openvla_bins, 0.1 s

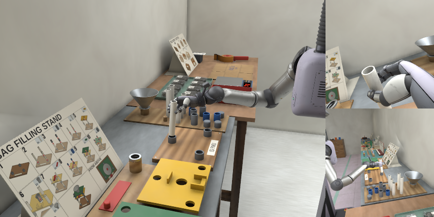R 43 8 1238, -62 58 -54, -76 -24 61, 19, tips 12 22 104, 20 53 105, 5 55 105, -9 36 46. Base. Camera 617, -1 -93 -37

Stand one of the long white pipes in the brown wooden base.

128 130 129 128 128 128 14 129 129 127 128 128 128 128 128 128 128 128 128 128 128 128
